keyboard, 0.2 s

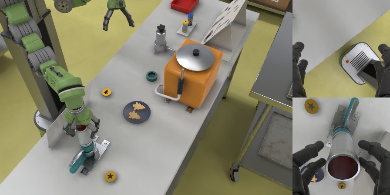R -236 993 595, 0 100 -1, -99 0 11, 60, tips 18 -38 147, 18 38 147, -18 38 147, -18 -39 147. L -144 1049 1279, 7 87 -48, -92 -13 -36, 126, tips 18 74 147, 18 -74 147, -18 -74 147, -18 74 147. Base. Camera 1187, 0 80 61, 100 0 0

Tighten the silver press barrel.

R> x12 thumb 0 8 0 index 0 -8 0 middle 0 -10 0 ring 0 8 0
